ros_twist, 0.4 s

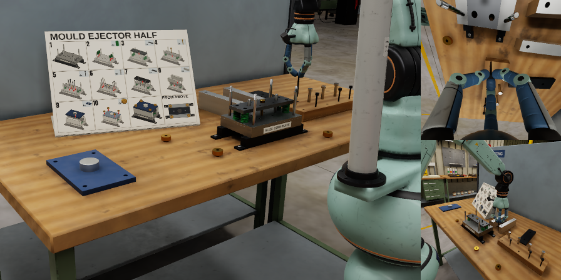R 430 -172 1059, -1 -1 -100, 92 -38 0, 6, tips 0 -11 145, 10 6 145, -9 5 145. Base. Camera -540 973 1380, 72 -60 -35, -63 -78 4

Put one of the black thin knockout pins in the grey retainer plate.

twist: {linear: {x: -0.007, y: 0.171, z: 0.072}, angular: {x: 0.00, y: -0.01, z: 0.32}}
gripper: {position: 0.002}
thumb: {thumb_x: 0.000, thumb_y: 0.000, thumb_z: 0.000}
index: {index_x: 0.000, index_y: 0.000, index_z: 0.000}
middle: {middle_x: 0.003, middle_y: -0.002, middle_z: -0.002}
cmd_vel: {linear: {x: 0.000, y: 0.000}, angular: {z: 0.000}}
